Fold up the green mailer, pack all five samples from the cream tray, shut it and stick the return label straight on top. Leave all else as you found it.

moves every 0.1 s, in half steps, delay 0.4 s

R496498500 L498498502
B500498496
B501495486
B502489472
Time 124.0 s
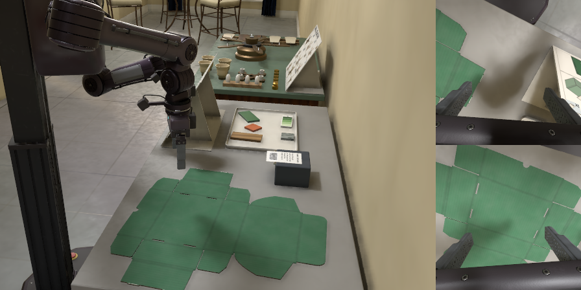C526 R477642524500600500481500598110e433544472 L473652614500600500481500598110e395630648

L498500496 B502484458
B503479447
R498500496 B503476438
B503473432
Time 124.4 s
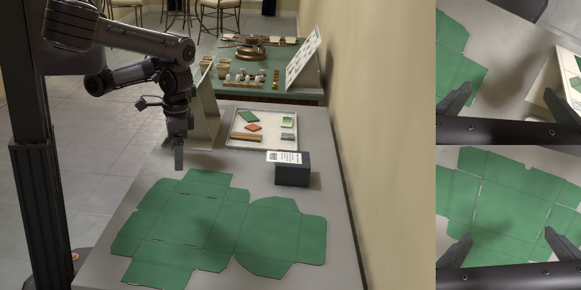C526 R475641520500600500484500599110e431544471 L474652611500600500484500599110e397630647

B503472428
B503472427
B503473429
B503474434
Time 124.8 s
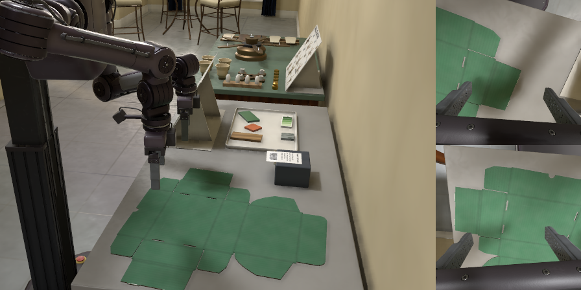C526 R464642495500600500501500600110e414544456 L478652585500600500501500600110e407630635

B503477442
B502481452
B502486464
B502492477
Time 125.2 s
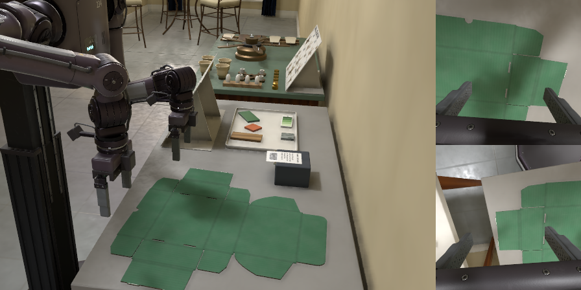C526 R446642470500600500521500598110e386544440 L477652555500600500520500598110e419630617

hold
hold
hold
hold
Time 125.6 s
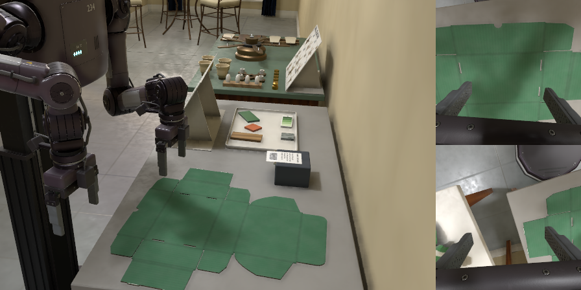C526 R428642453500600500536500593110e365543433 L472652532500600501536499593110e424630602

hold
hold
hold
hold
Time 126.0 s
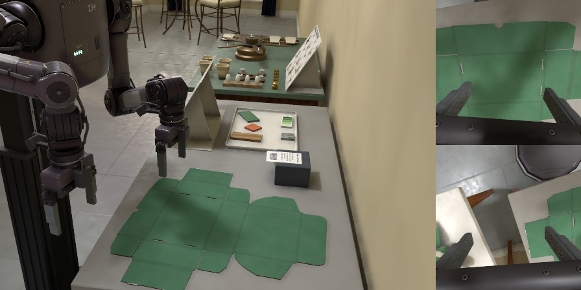C526 R428641453500600500536500593110e363543433 L472652532500600500536500593110e425630601

hold
L500498502
L506494496498504494500
L515486485497508484500
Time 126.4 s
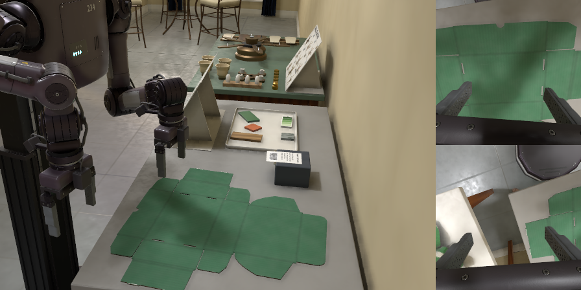C526 R428642452500600500537500593110e363544433 L472652531500600500536500593110e425630601

L526478476494514476500
L537468465489520467500
L538460455487526459500
L536454447484532455500
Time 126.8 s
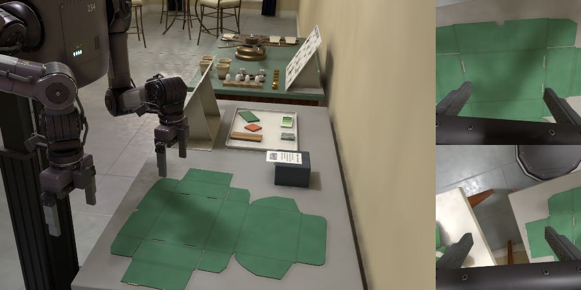C526 R428642452500600500537500593110e363544432 L473651530503600499538499592110e425630601

L527450440484540451500
L513450435484548451500e580474524
L497458438486554453500e582466527
L482472449491560459500e587454535
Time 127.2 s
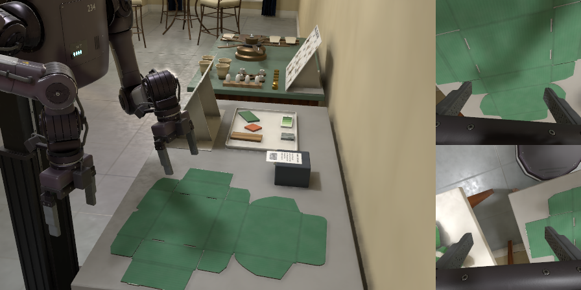C526 R428642452500600500537500593110e363544432 L481644521529595489552494585110e436629604

L467494469497562464500e588444541
L459520491504564474500e586434545
L457544520513562483500e578430548
L460566551521558492500e566424551
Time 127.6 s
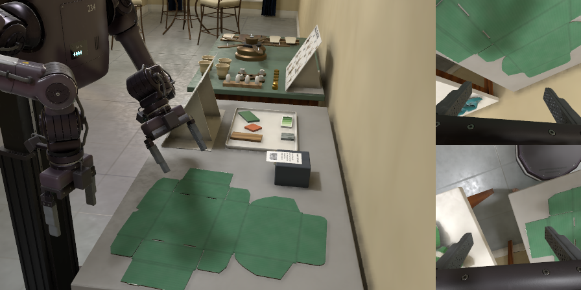C526 R428642452500600500537500593110e363544433 L483635507552578464576478562110e454623610

L467580585530552500500e555420556
L477584616537542507500e545416557
L487582639541532513500e535416555
L495572655543522517500e524420552
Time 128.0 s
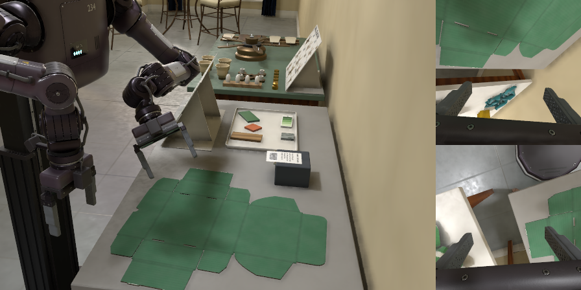C526 R428642452500600500537500593110e363543432 L475641507544571445590460520110e473608620

L497556661544512519500e516426549
L495542657542504521500e510434543
L494528647538500521500e501442540
L493514631534496519500e497452534
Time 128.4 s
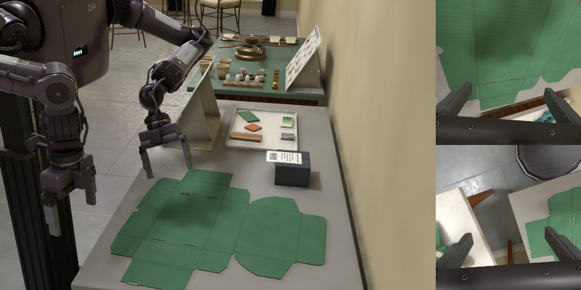C526 R428642453500600500537500593110e363544432 L471659533524587457592466483110e483590633

L491506611528492518500e492462527
L487502587523494514500e496472520
L489498561517496511500e497482512
L493498537510496505500e500488504
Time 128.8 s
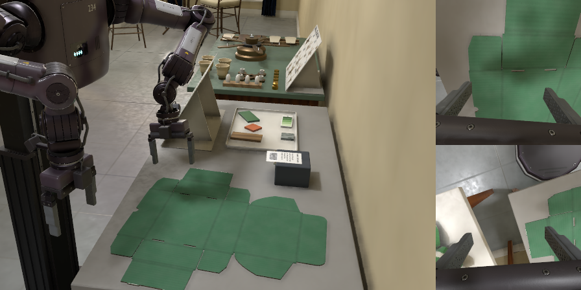C526 R428642453500600500537500593110e363544433 L470667566509598484595486473110e485575644

L497500516504498502500
hold
hold
hold
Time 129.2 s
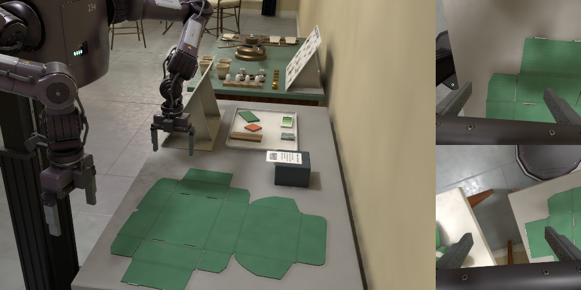C526 R428642453500600500537500593110e363544432 L468667583500600499597499476110e483569649

hold
R496500500
R494502500
R494504500502498498500
R494508502504496498500e490512501
R492510505504496498500e490508501
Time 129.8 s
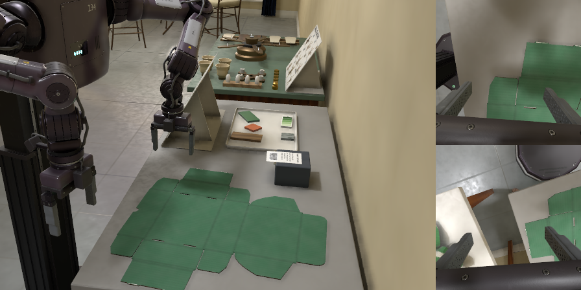C526 R428642453500600500537500593110e363544432 L468667584500600500597500477110e483568650

R493512507504496498500
R495516510506494496500e484522501
R495518514508490495500e486536503
R498520520510488495500e490540503
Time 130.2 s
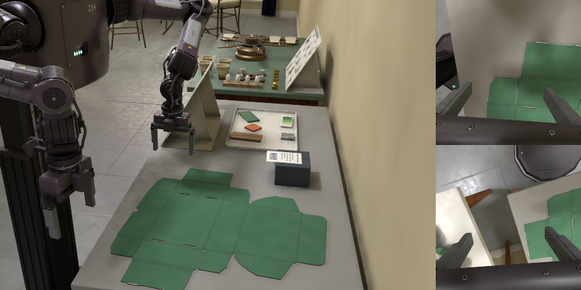C526 R427643453501600502535498594110e361546433 L468667584500600500597500477110e483568650

R500524528510486495500e494544498
R507526536509484493500e496550502
R512528543509480493500e502556502 Le500506500
R518524549509476493500e508554499
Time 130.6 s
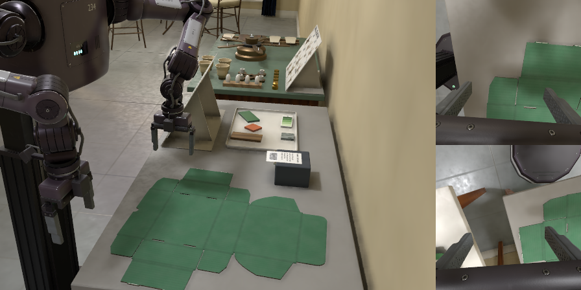C526 R427647455503600507529492595110e358551433 L468667584500600500597500477110e483568650

R522524554509472491500e518556501
R523526562509468491500e526552500
R525522566509466491500e534546499 L498498502
R529518566507462491500e542544499
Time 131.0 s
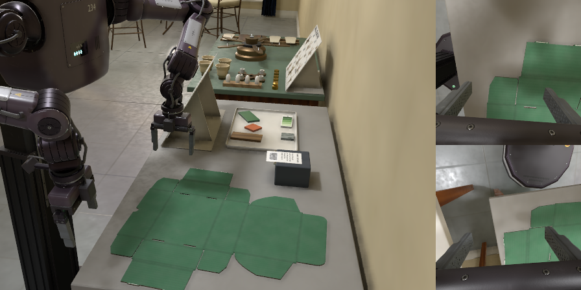C526 R428653462506599515518485597110e357560433 L468667583500600500597500477110e483568650

R527518566505460490500e548542502
R527514566503458490500e554536502
R523512562501456490500e562524501
R522510554497454490500e568514500
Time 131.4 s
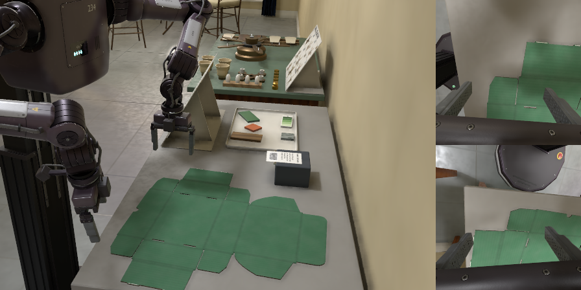C526 R435659476507597525489476597110e363571433 L468667583500600500597500477110e483568650

R518508547495452490500e564508501
R515508539493454491500e567502505
R512508529489456493500e566494503
R509508517487456493500e565488505
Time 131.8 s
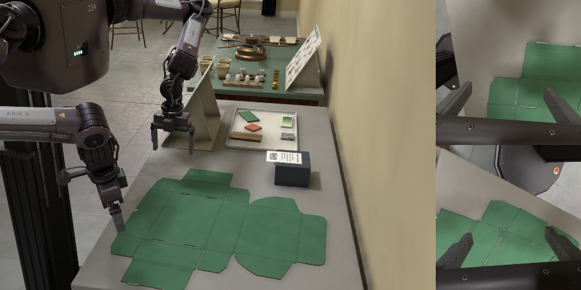C526 R441663490505596528456477587110e374578433 L468667584500600500597500477110e483568650

R507508509486458495500e561484505
R506506502486462495500e557480507
R505504494486464495500e549476506
R505504488486468497500e545476506
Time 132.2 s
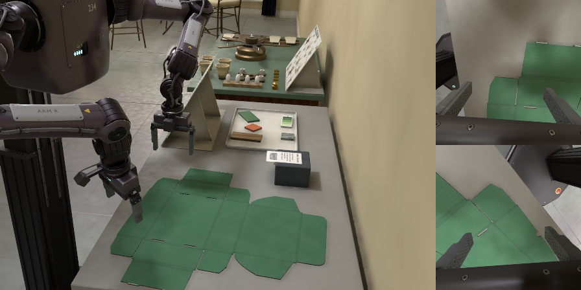C526 R445665498502597524427485567110e389579434 L468667584500600500597500477110e483568650

R505504484486472497500e541476509
R505502482486476497500e535478509
R505500484488480499500e531480508
R503500486490484499500e525482506
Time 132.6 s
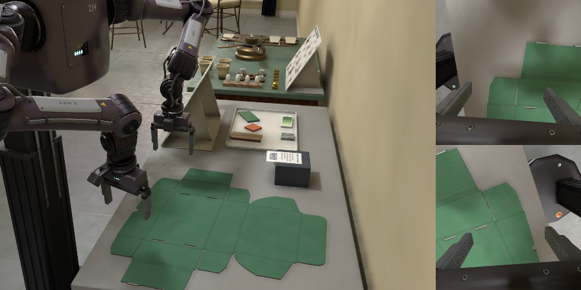C526 R446666497500599513410494544110e400574435 L468667584500600500597500477110e483568650

R501500488492488499500e516484503
R499498492494492500500
hold
R498500500500500500500
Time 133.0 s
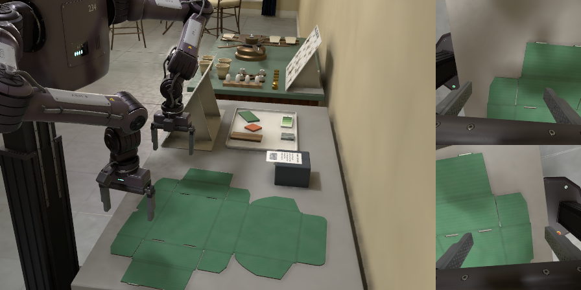C526 R448667493500600503404499528110e408569436 L468667584500600500597500477110e483568650

hold
hold
hold
R498498500
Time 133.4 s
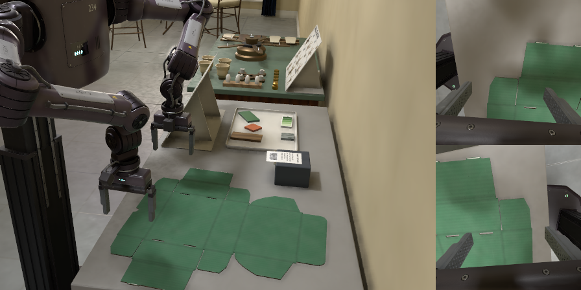C526 R448667492500600500403500523110e410567437 L468667584500600500597500477110e483568650

hold
R496496500
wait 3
R491512487500500500460 L498516500500500500460
R486526471500500500460 L496534502500500500460
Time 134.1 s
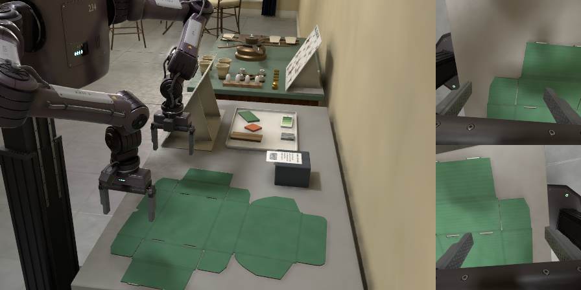C526 R448667492500600500403500523110e410567437 L468667584500600500597500477110e483568650

R478544456500500500460 L494550502500500500460
R476556448500500498500 L496562500
R478566454 L496566500e503528482
R485568469500500498460 L498562502500500500460e502526480
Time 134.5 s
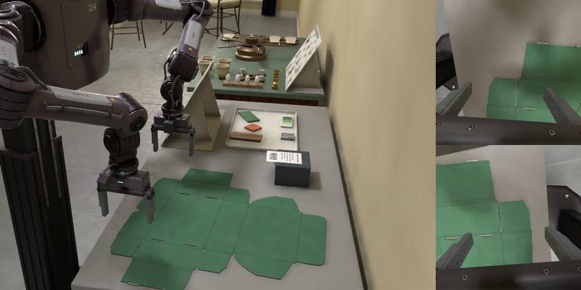C526 R447669490500600500403500523110e409567436 L468670584500600500597500477110e483569650

R491560485500500500460 L498550502500500500460e503520486
R496544494500500500460 L498536502498500498460
R498522500500500498460 L500518502498500498460
R498506502500500498460 L498504502500500500460
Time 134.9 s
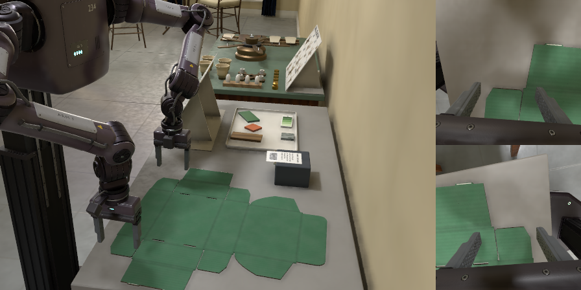C526 R442682480500600500403500523077e401570434 L467683584500600501597500476076e483575647

L498498500
hold
hold
hold
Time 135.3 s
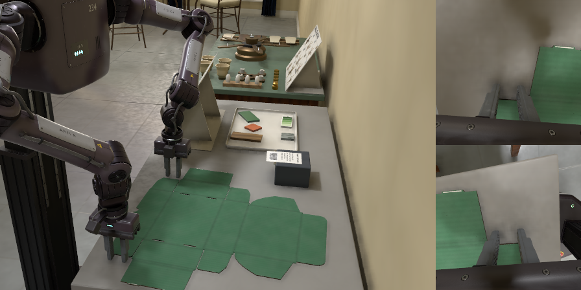C526 R442690478500600500403500523020e401574435 L467690584500600500597500476018e483578645

R500498502
R500498502
hold
hold
R500506504 L498506498
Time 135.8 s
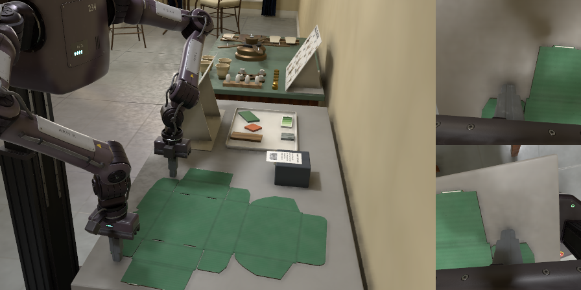C526 R442690478500600500403500523000e401574435 L467690584500600500597500476000e483578645

R501512508 L498514494
R501508512 L495510488
R501506518 L495508484
R504506522502500502500 L492508481
R503504518502500504500 L495506484498500502500
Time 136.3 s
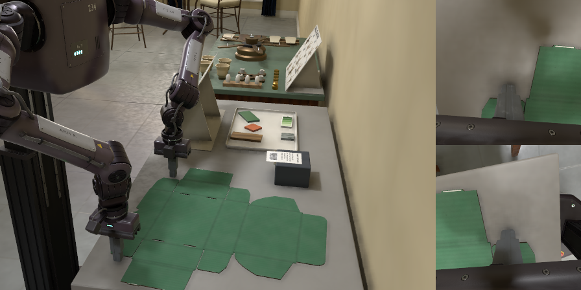C526 R442691479500600500403500523000e401575435 L467690584500600500597500477000e483579644

R503500516505500512500 L495502484499498512500
R503496518510500521500e543500517 L495496484502498524500
R503488518512500529500 L495488482503500532500
R504478520513500531500 L495480482503500534500
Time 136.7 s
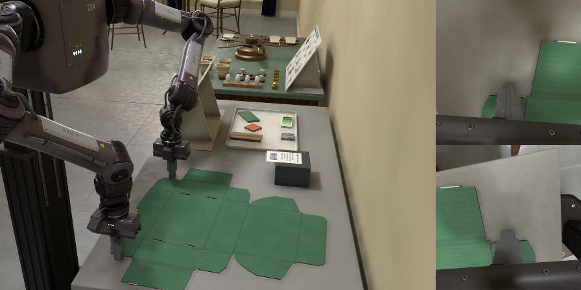C526 R442691480500600499403500523000e404576436 L467691582500600501597500476000e484580642

R504470524510500519500 L494470478500500522500
R502466528 L492466475
R505458536505500494500 L489458467492500499500
R506452544505500488500 L487450459489500491500e508478497
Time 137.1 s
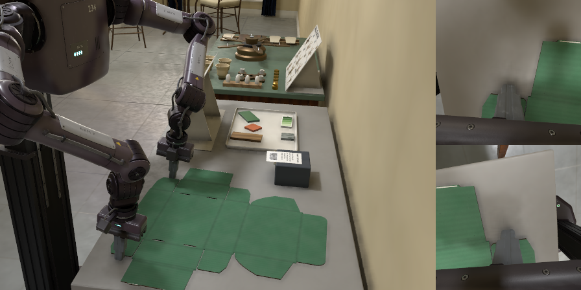C526 R442690480484599502404484524000e411576439 L467690582485599506596516478000e486580639

R509456555507498483500 L484452445485500487500
R513464557507500481500 L483462441485498485500
R513478563508502479500 L483478437483498485500
R513494567510502479500 L483496435481500486500
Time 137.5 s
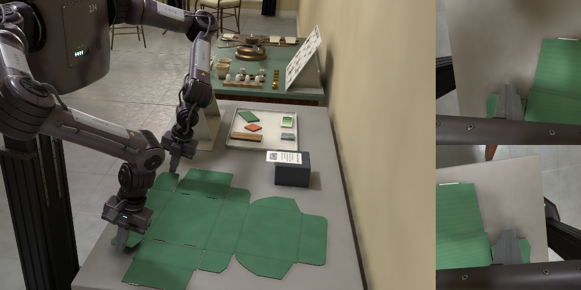C526 R443683482476597503406476524000e414573440 L467683581477597509594524478000e487577637

R513514565512502479500 L483516435479498486500
R513530561512502479500 L483530439479498488500
R510542553513500485500e503528510 L486540449481498493500
R510546543513500493500 L489546461484500499500
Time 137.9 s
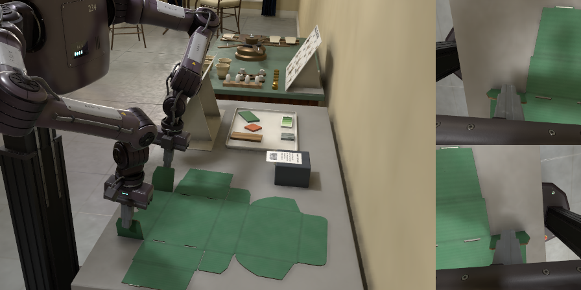C526 R446675495490599507403488523000e412572439 L463675568488599498597511477000e489576634

R506540526510500497500 L494542476490500503500e495518492
R501530514506500498500 L497532488494500502500
R498522506504500498500 L498520494
R498516504 L496514498
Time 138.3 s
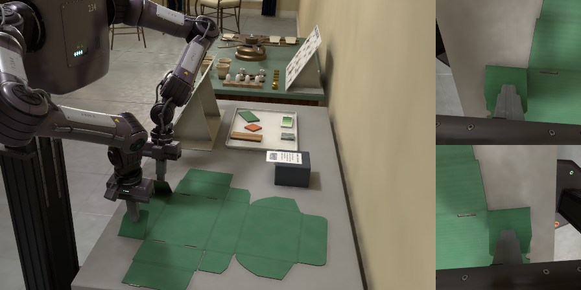C526 R449681508503599516403500523000e412578440 L460681554496599483597500477000e488582630

R498508502 L496508500
R498504500 L498504502
R499480486496500502500 L505480514504500500500
R503450468492500503500 L516450529508500499500
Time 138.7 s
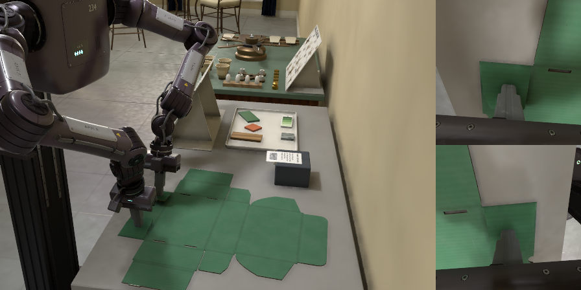C526 R450688512505597522403500523000e412582442 L459688551495598478597500477000e487586629

R522436450488500503500 L541436535510500497500
R539442441488500503500 L563444537512500497500
R557460433488500503500e522462500 L581460536512500497500e511452511
R569476432488500503500 L593476531512500497500
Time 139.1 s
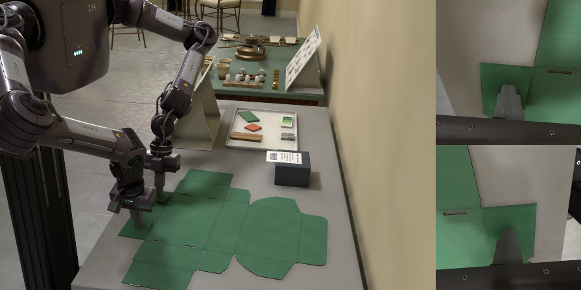C526 R450687511505598521403500523000e412581442 L460687552495598480597500477000e487585629

R573492434490500503500 L597492528510500497500
R575502436492500503500 L596502526508500497500
R573506436492500501500 L594506526508500497500
R573506436492500501500 L594508524508500497500
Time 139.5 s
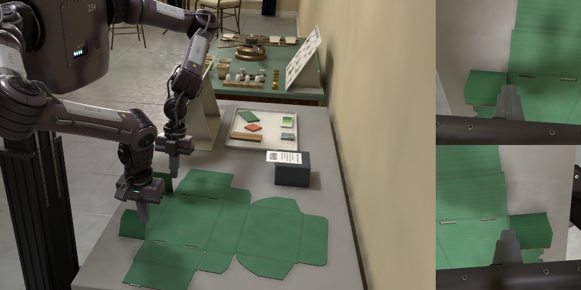C526 R458675498503599513403500523000e413572439 L473675559497599487597500477000e489575634

R573510436492500501500 L594512524508500497500
R573518438492500501500e552502542 L592518523508500497500
R566536446492500501500 L584534519
R557550455 L569552514504500498500
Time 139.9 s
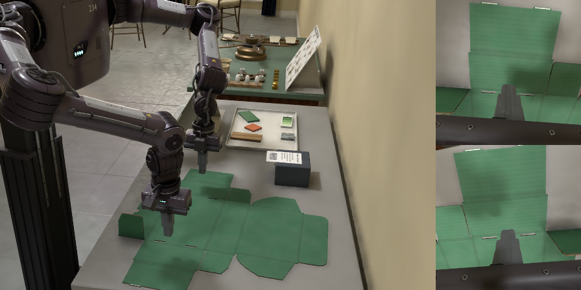C526 R475675483501600506403499523000e420570443 L495675565499600494597500477000e490571635

R538554471 L547554510e506524453
R523544484 L528542502
R507524493 L512524501
R498506498
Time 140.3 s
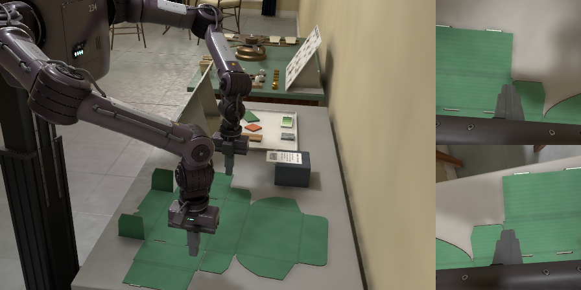C526 R491680470500600501403499523000e430572451 L515680570500600499597500477000e491572629

L496498500
hold
hold
hold
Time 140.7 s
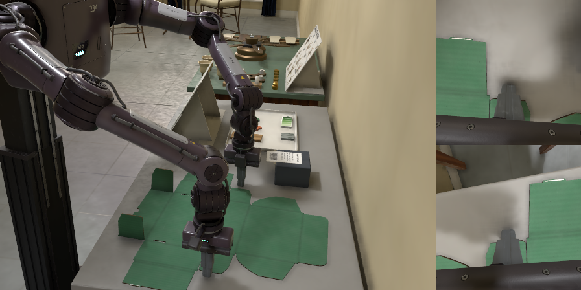C526 R498690465499600500403499523000e436578460 L523690571500600500597500477000e492576623

hold
R496500500 L496496500
hold
hold
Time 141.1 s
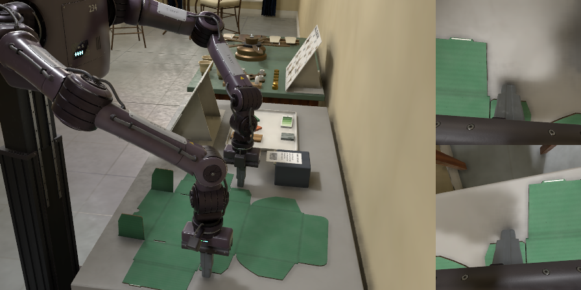C526 R498690465500600500403500523000e436578460 L523690571500600500597500477000e492576623

hold
R500504500 L500508496
R504510504 L501514490500500502500
R505508510 L499510486
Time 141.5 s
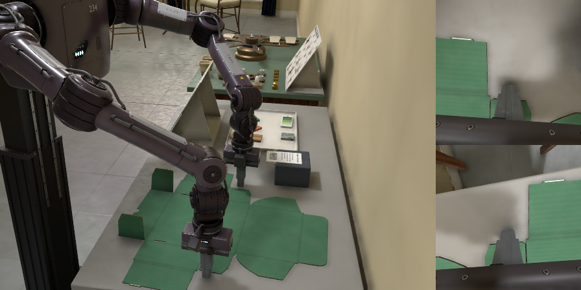C526 R497690465500600500403500523000e436578460 L523690571500600500597500477000e492576623

R505506518 L497508484
R506504520 L496508480498500500500
R503504518500498498500 L494506476496500498500
R501500510497500488500 L494502478493500489500
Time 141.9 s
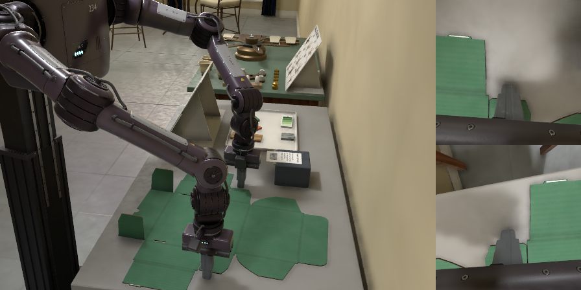C526 R498691465500600500403500523000e436579461 L523691570500600501597500477000e492577621

R501494510498500476500 L494496478490502477500
R501486512497498466500 L494488476489502469500
R501478514495498466500 L494480476487500469500
R502468522498498476500 L490470479488500479500
